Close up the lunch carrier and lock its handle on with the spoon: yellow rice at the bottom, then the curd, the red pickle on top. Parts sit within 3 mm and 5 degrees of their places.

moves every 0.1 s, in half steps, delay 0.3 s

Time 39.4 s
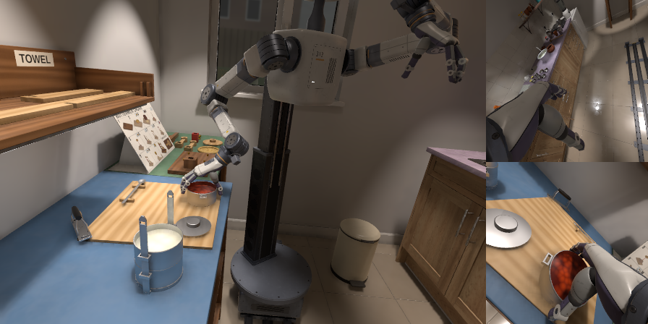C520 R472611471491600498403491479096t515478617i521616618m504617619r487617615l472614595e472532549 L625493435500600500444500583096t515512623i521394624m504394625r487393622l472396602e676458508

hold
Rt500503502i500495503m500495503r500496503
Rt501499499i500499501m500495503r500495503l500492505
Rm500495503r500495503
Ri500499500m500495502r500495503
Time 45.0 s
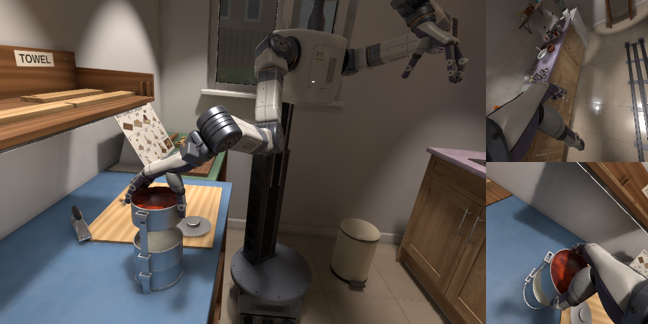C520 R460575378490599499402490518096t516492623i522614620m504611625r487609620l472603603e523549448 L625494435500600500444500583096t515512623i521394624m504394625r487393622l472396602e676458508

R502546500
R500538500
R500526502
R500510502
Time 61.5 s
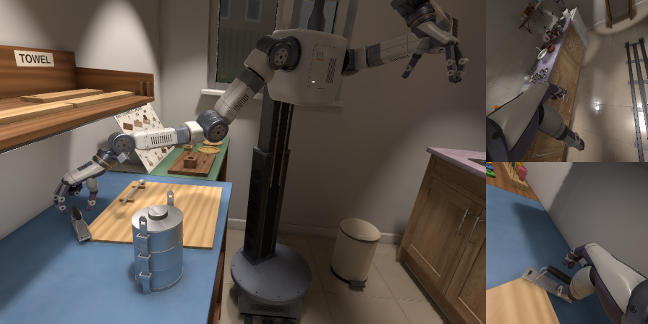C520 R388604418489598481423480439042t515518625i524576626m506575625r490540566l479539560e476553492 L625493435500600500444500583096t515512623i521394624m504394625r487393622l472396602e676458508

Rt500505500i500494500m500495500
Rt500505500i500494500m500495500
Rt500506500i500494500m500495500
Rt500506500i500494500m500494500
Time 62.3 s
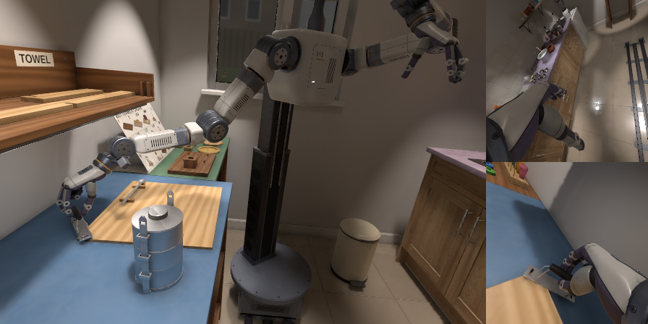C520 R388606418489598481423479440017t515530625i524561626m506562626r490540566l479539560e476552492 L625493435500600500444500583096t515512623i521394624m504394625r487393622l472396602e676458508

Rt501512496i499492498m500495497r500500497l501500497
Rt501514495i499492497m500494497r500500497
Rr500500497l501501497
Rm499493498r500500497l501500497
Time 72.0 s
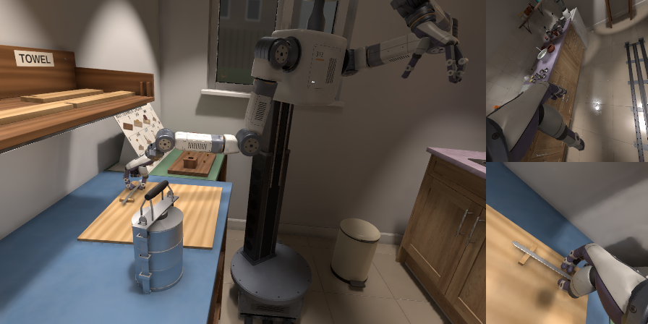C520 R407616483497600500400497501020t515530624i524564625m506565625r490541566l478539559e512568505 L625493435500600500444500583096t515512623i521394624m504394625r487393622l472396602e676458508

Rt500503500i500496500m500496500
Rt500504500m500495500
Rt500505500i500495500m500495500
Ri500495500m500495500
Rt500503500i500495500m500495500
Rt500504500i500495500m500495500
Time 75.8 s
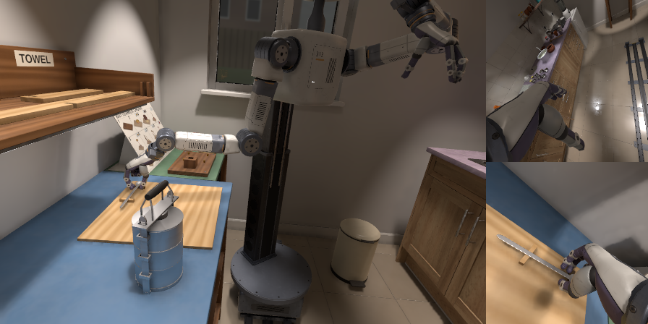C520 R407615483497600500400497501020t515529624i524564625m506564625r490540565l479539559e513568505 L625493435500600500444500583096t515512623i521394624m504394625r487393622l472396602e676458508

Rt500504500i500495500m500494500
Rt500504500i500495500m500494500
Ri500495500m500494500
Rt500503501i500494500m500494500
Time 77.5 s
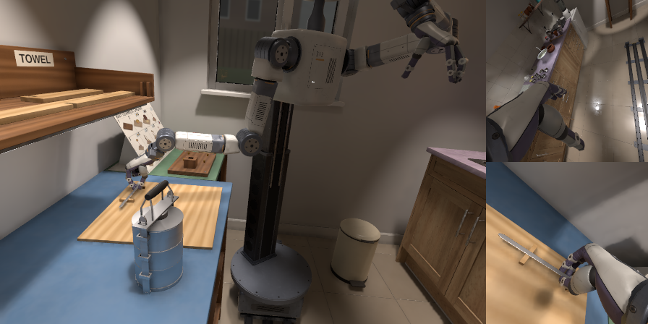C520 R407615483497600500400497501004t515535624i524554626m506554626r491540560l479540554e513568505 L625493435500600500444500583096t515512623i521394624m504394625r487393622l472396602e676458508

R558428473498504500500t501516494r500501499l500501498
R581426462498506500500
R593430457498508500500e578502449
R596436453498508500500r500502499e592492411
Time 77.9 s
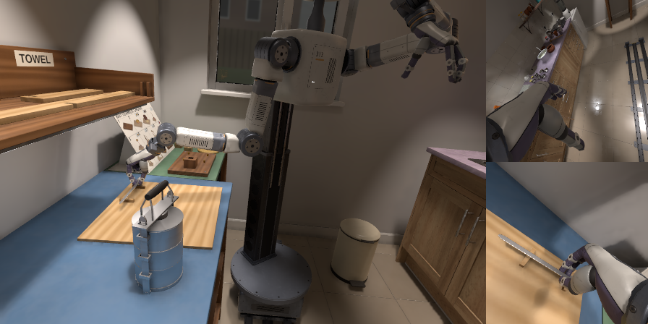C520 R409608482497600500400497501004t515535624i524554626m506554626r490541557l478541553e514568505 L625493435500600500444500583096t515512623i521394624m504394625r487393622l472396602e676458508

R596438451498508500500e600478378
R596440451498508500500e605460365
R597442449498508500500e608440360
R597444447498508500500e609418364
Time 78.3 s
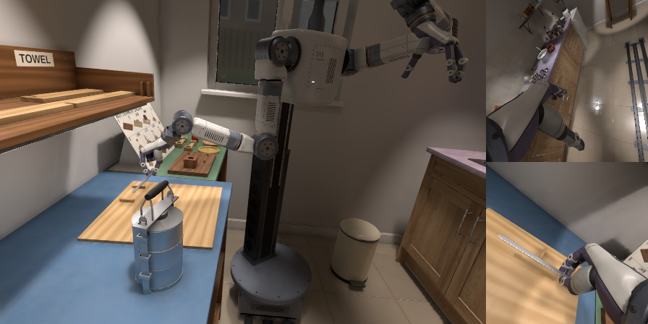C520 R426594474496600499400496506004t515535624i524555626m506554626r490542556l478542551e529569495 L625493435500600500444500583096t515512623i521394624m504394625r487393622l472396602e676458508

R598446444498508500500e614394369
R597450441498508500500e613372383
R596452437498508500500e611348397
R593456432498508500500e603328414
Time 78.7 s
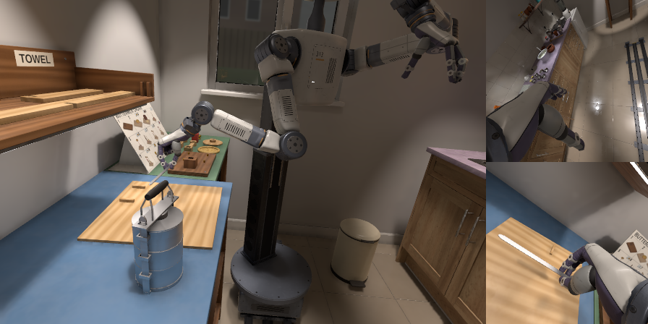C520 R445582464496600497401496511004t515535624i524555626m506554626r490543556l478542551e550558469 L625494435500600500444500583096t515512623i521394624m504394625r487393622l472396602e676458508

R582462425498506500500e585318430
R551478418498504500500e544338439
R521496414e503368443
R499518436e480416454
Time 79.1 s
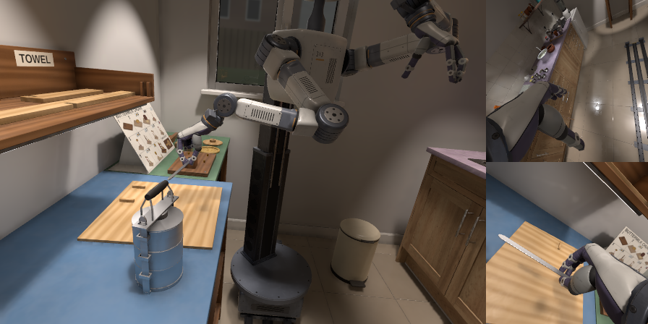C520 R464573452496600495401497517004t515535624i524555626m506554626r490543556l478542551e572530448 L625493435500600500444500583096t515512623i521394624m504394625r487393622l472396602e676458508

R495530462e477456470
R497524485e485482484
Re493494494
hold
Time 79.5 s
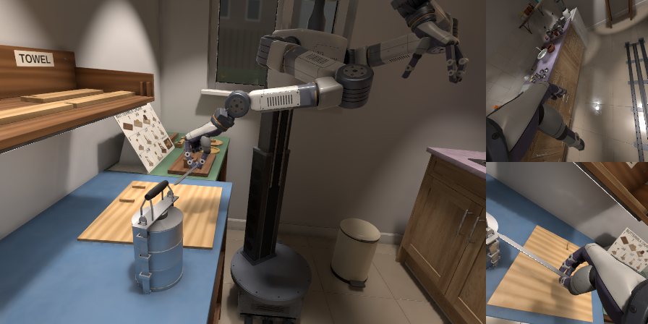C520 R470571437496600495402497519004t515535624i524555626m506554626r490543556l478542551e576503437 L625493435500600500444500583096t515512623i521394624m504394625r487393622l472396602e676458508

hold
hold
R498502500
R499504498502500500500e495492495
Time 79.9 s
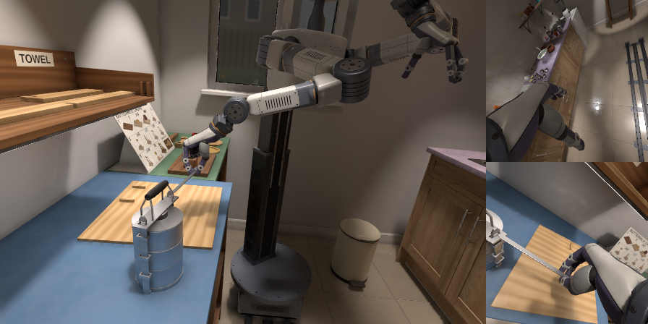C520 R470574435496600495402497519004t515535624i524555626m506554626r490543556l478542551e574501435 L625493435500600500444500583096t515512623i521394624m504394625r487393622l472396602e676458508

R499506496503500503500e492480490
R499506496e493476488
R499504494e490480489
R498502491e488480489
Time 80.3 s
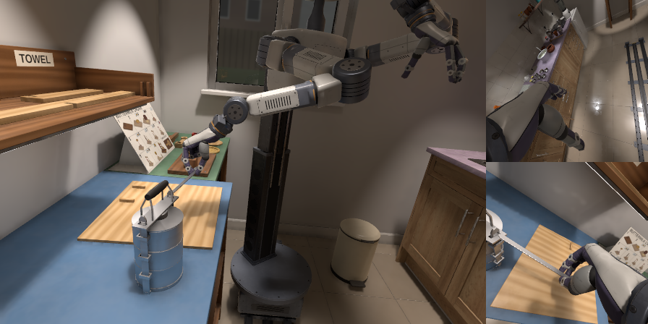C520 R470575435496600495402497519004t515535624i524555626m506554626r490543556l478542551e574501435 L625493435500600500444500583096t515512623i521394624m504394625r487393622l472396602e676458508

R498500489e489472487
R498500489e483470486
R498500489e486476488
R497500489m500493497
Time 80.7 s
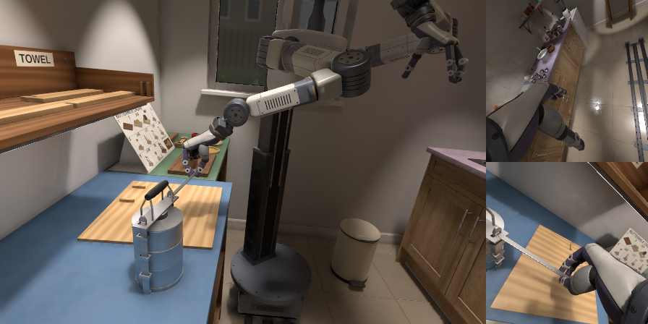C520 R469576434495600496402495519004t515535624i524555626m506554626r490543556l478542551e572496433 L625493435500600500444500583096t515512623i521394624m504394625r487393622l472396602e676458508

R498500491i498491497
hold
hold
hold
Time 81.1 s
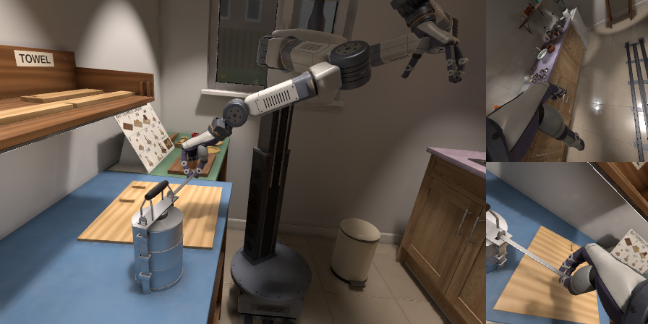C520 R469576431495600496402496519004t515535624i524555626m506554626r490543556l478542551e569492430 L625493435500600500444500583096t515512623i521394624m504394625r487393622l472396602e676458508

R497498485
R493498469501500502500
R489500450
R487500441
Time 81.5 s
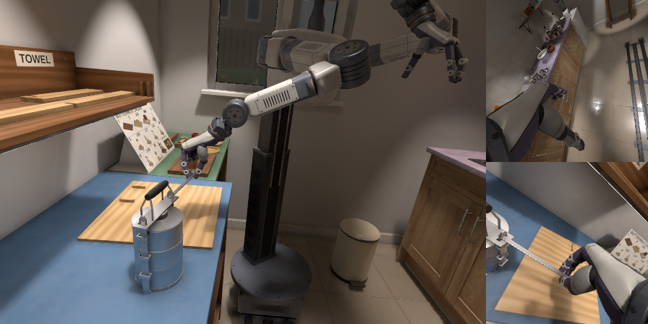C520 R469576431495600496402495519004t515536624i524554626m507554626r490543556l478542551e569491430 L625493435500600500444500583096t515512623i521394624m504394625r487393622l472396602e676458508

R486500437
R487500435
R489500436
R490498440502500500500
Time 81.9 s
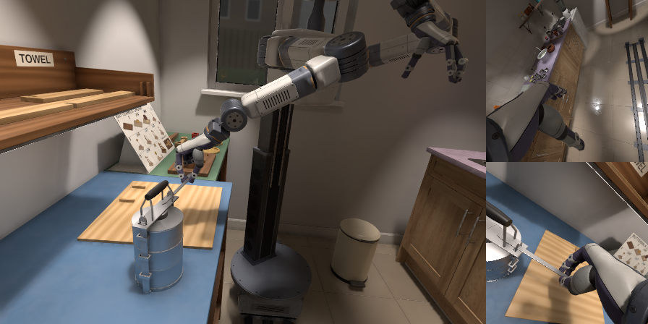C520 R467575421494600497402494519004t515536624i524554626m507554626r490543556l478542551e565487428 L625493435500600500444500583096t515512623i521394624m504394625r487393622l472396602e676458508

R489498450
R492500463
R496502481
hold
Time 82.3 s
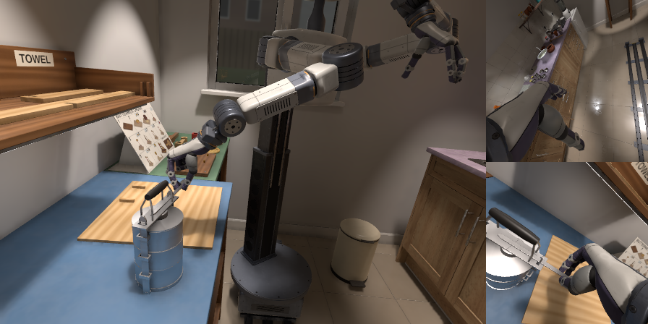C520 R464575409494600498402494519004t515536624i524554626m507554626r490543556l478542551e564493428 L625493435500600500444500583096t515512623i521394624m504394625r487393622l472396602e676458508

R500500500
hold
Rt502516495i497491496
R500500498
R501500496502500500500
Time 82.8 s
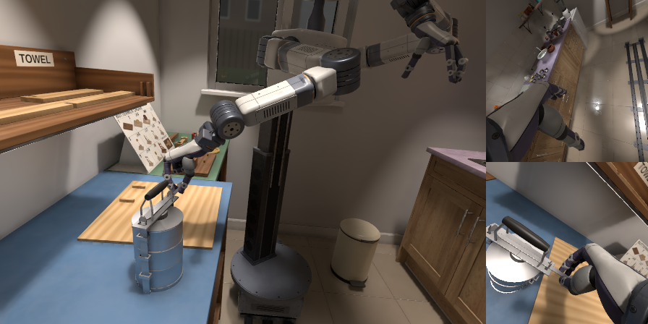C520 R464575405494600498402494519004t515536624i524554626m507555626r490543556l478542551e563496428 L625493435500600500444500583096t515512623i521394624m504394625r487393622l472396602e676458508

R499500496504502501500
R499500496
R499498494501502502500
R498498489
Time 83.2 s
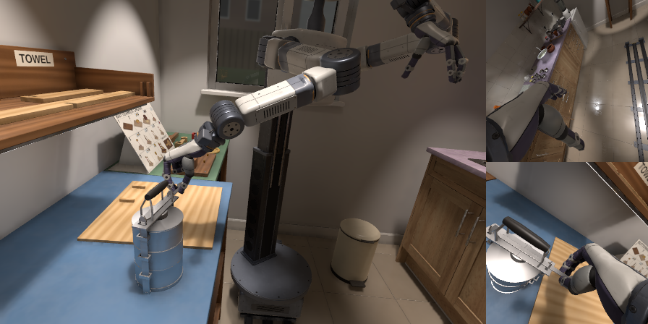C520 R464575405493600498402494519004t515535624i523554626m507554626r490543556l478542551e563496428 L625493435500600500444500583096t515512623i521394624m504394625r487393622l472396602e676458508

R498500489502500500500
R497500489
R498500491
hold
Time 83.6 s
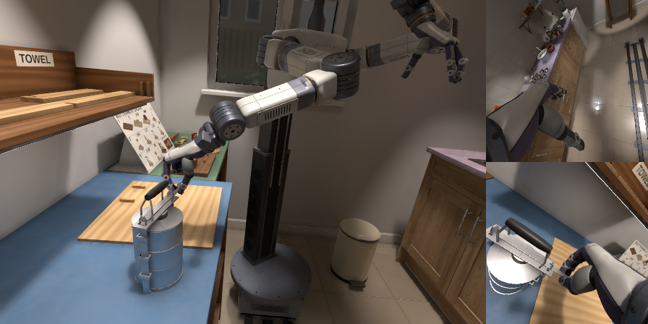C520 R463575404492600500402493520004t515535624i523554626m507554626r490543556l478542551e563498428 L625493435500600500444500583096t515512623i521394624m504394625r487393622l472396602e676458508

hold
hold
Rt501508497i499496498m499496498
Rt499500500i500499500m500499500
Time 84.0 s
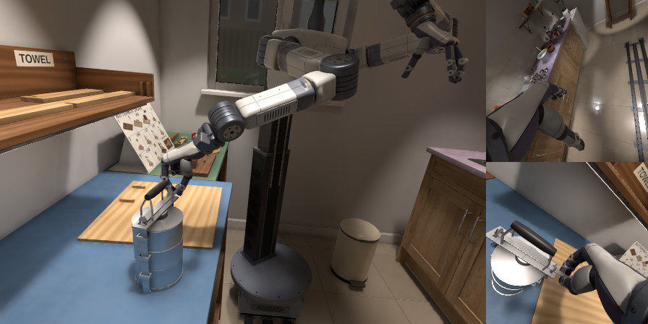C520 R463575402493600501402493520004t515535624i523554626m507554626r490543556l478542551e562499428 L625493435500600500444500583096t515512623i521394624m504394625r487393622l472396602e676458508

Rt500498500i500502500m500502500
Rt500496500i500504500m500505500
Rt500495500i500509500m500510499r500499502l500499501
Ri500507500m500507500r500497504l501497503
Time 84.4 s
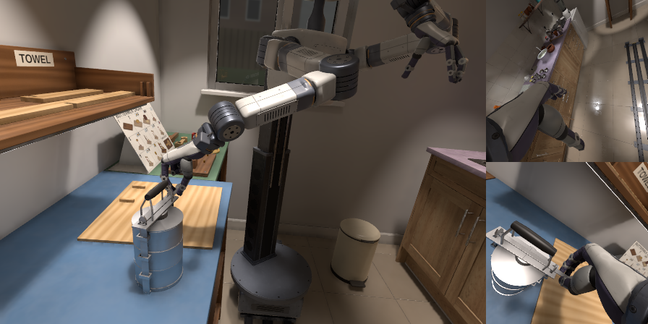C520 R463575402493600501402493520006t515534624i523555626m507555626r490543556l478542551e562499428 L625493435500600500444500583096t515512623i521394624m504394625r487393622l472396602e676458508

Rt500499500i500504500m500504500r500499505l501498505
Rt500502500m499500500r500499503
R501492504r500500502l500500502
R505478514r500500502l500501503
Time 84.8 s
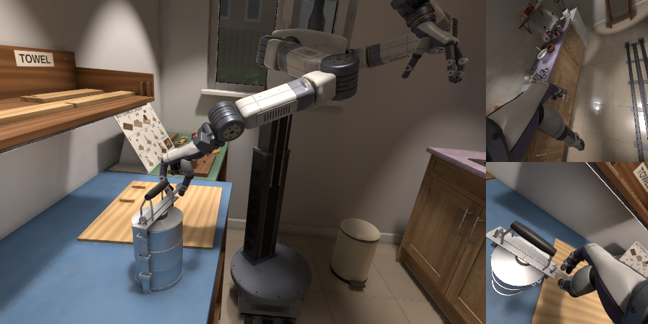C520 R463575402493600501402493520018t515529625i523562626m507563626r490542558l478540552e562499428 L625493435500600500444500583096t515512623i521394624m504394625r487393622l472396602e676458508

R514474534r500500502e521468505
R527484558r500500502l500500503e534462512
R534496572i501499500r500500502e536464515
R536504573r500500502e533472516
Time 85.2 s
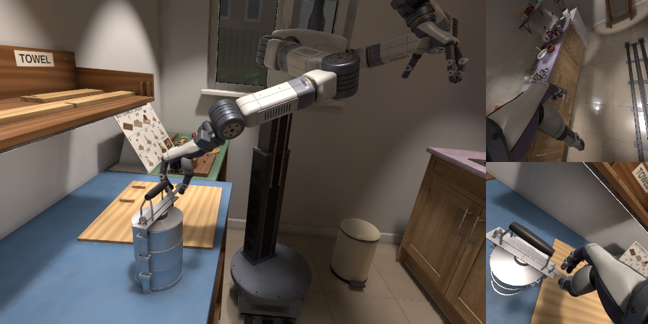C520 R463574403493600501402493520017t515531625i523563626m506563626r490541562l478539556e563498428 L625493435500600500444500583096t515512623i521394624m504394625r487393622l472396602e676458508

R528514556r500500502e522484511
R515526530l501500501
R503526511r500499501
R500516502
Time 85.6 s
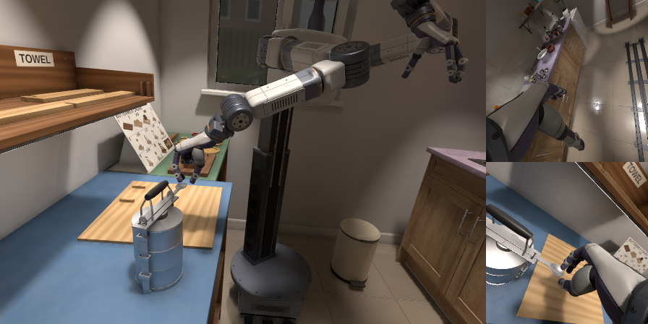C520 R469572416493600500402493520017t515531625i524562626m506563626r490541564l478539559e569491431 L625494435500600500444500583096t515512623i521394624m504394625r487393622l472396602e676458508

hold
hold
hold
R499500498
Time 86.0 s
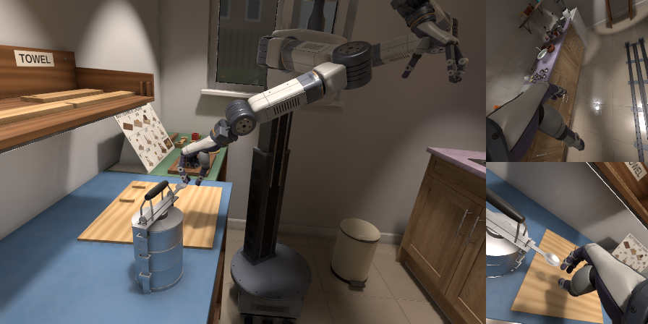C520 R471576420493600501402493520017t515531625i524562626m506563626r490540566l479539560e571492431 L625493435500600500444500583096t515512623i521394624m504394625r487393622l472396602e676458508

R498500491
R497500489
R499500487
R499500487
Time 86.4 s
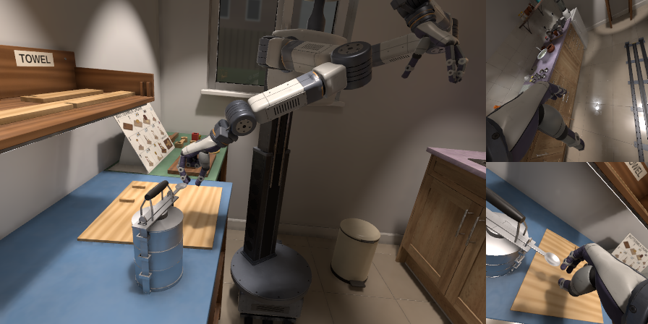C520 R471576420493600501402493520017t515531625i524562626m506563626r490540566l479539560e571492431 L625493435500600500444500583096t515512623i521394624m504394625r487393622l472396602e676458508

R499500487
R497500487
R497500487
R497500487
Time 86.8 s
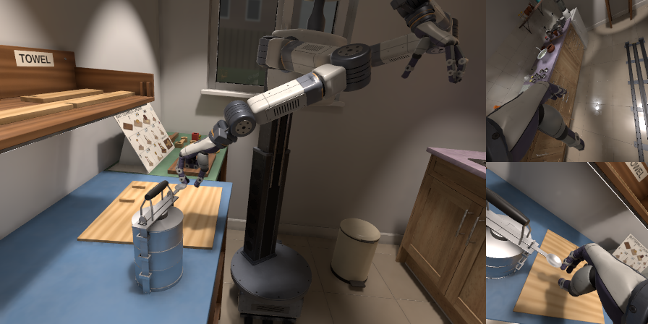C520 R471576417493600501402493520017t515531625i524562626m506563626r490540566l479539560e570493431 L625493435500600500444500583096t515512623i521394624m504394625r487393622l472396602e676458508

R497500487
R497500489
R497500489
R498500491
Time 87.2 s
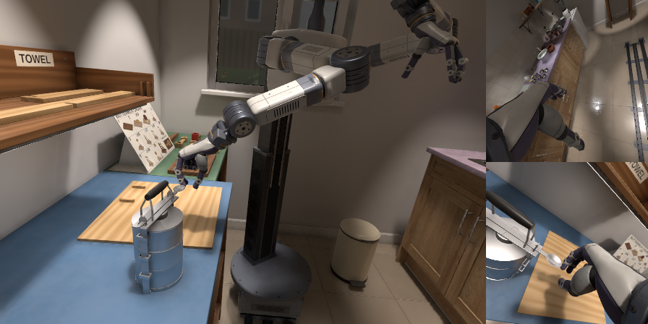C520 R470576415493600501402493520017t515531625i524562626m506563626r490540566l479539560e570494431 L625493435500600500444500583096t515512623i521394624m504394625r487393622l472396602e676458508

R499500494
hold
hold
hold
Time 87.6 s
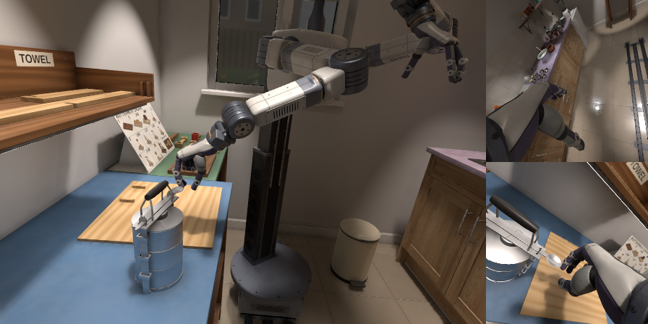C520 R470576413493600501402493520017t515531625i524562626m506563626r490540566l479539560e569495431 L625493435500600500444500583096t515512623i521394624m504394625r487393622l472396602e676458508

R504496515t500489500i500511500m500511500
R512492534t500483500i500517500m500516500e510472502
R531480551e521442507
R548468557e526414512 Le500500500
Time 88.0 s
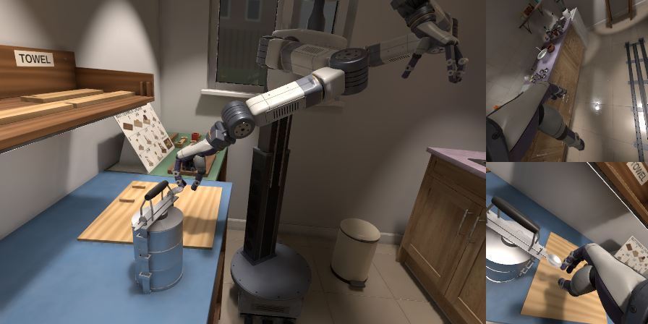C520 R470576413493600501402493520017t515531625i524562626m506563626r490540566l479539560e569496431 L625493435500600500444500583096t515512623i521394624m504394625r487393622l472396602e676458508

R561462556e534408523
R562462548e532416528
R549472537e527434525
R533480525e514452518
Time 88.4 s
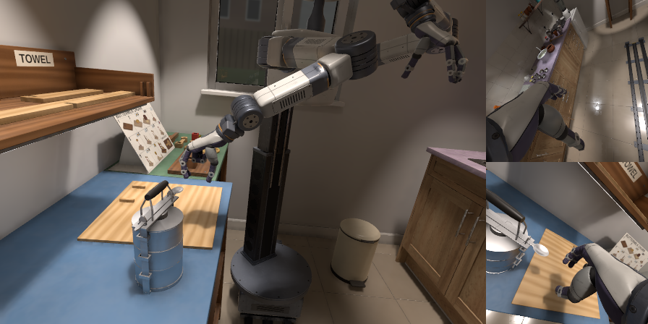C520 R476571422493600500402493520049t515515625i524579626m506579626r490540566l479539560e573485432 L625493435500600500444500583096t515512623i521394624m504394625r487393622l472396602e676458508

R516492512
hold
hold
hold
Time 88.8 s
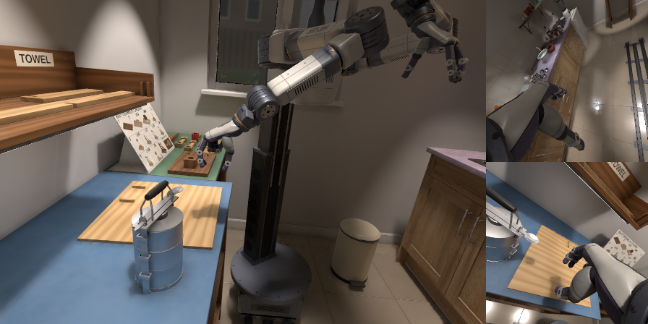C520 R485566429492600500402493520050t515514625i524579626m506579626r490540566l479539560e578471437 L625494435500600500444500583096t515512623i521394624m504394625r487393622l472396602e676458508

hold
hold
R500500500
hold
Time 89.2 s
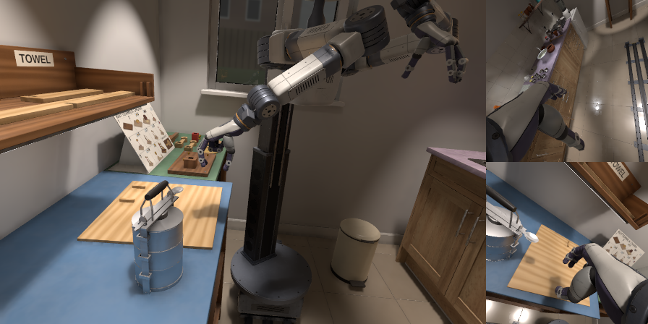C520 R486566429493600501402493520050t515514625i524579626m506579626r490540566l479539560e578470438 L625493435500600500444500583096t515512623i521394624m504394625r487393622l472396602e676458508

hold
hold
hold
hold
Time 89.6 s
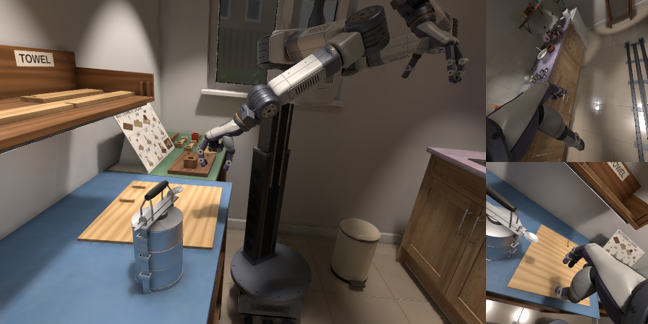C520 R486566429493600501402493520050t515514625i524579626m506579626r490540566l479539560e578470438 L625493435500600500444500583096t515512623i521394624m504394625r487393622l472396602e676458508

hold
hold
hold
hold
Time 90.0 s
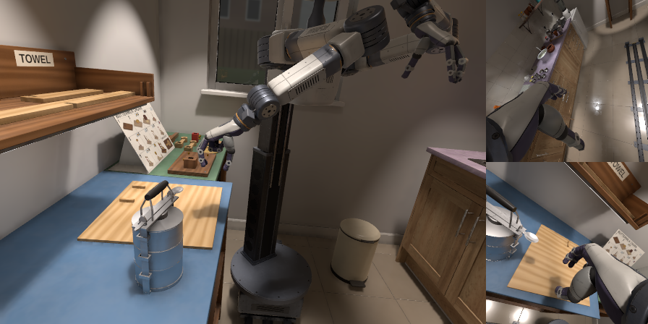C520 R486566429493600501402493520050t515514625i524579626m506579626r490540566l479539560e578470438 L625493435500600500444500583096t515512623i521394624m504394625r487393622l472396602e676458508

done
